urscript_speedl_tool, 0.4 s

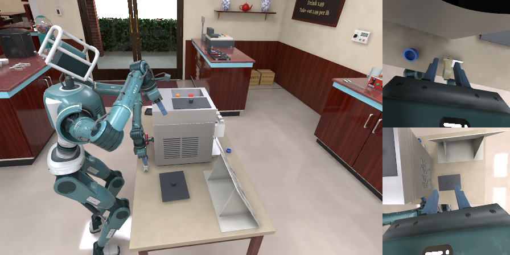R -111 446 881, 40 91 13, 32 0 -95, 39. L -251 891 1050, 16 99 4, 19 1 -98, 37. Base. Camera 944, 2 52 86, 100 -3 0

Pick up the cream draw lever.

speedl(in_tool([0.000, 0.000, 0.000, 0.00, 0.00, 0.00]), a=5) # right
rq_move(164) # right
speedl(in_tool([-0.003, 0.000, 0.009, 0.00, 0.00, 0.00]), a=5) # left
rq_move(254) # left
set_base([0.000, 0.000, 0.000])
